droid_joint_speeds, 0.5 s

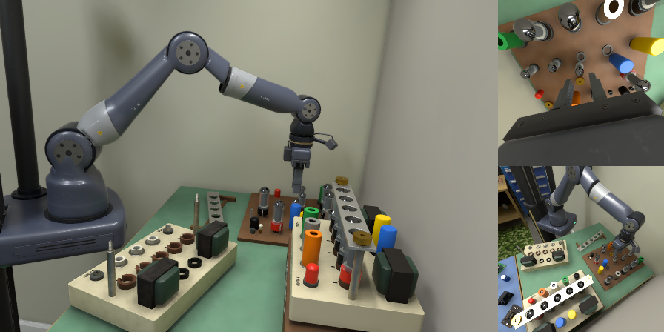R joints 16 53 53 0 74 13, 623 -167 903, 0 0 -100, -50 -87 0, 33. Torso joints 449. Base. Camera 33 -991 1255, 44 85 -29, 89 -44 7

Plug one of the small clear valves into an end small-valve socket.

[0.00, 0.04, 0.01, 0.00, -0.05, 0.00, 0.70, 0.000, 0.000, 0.000, 0.000]
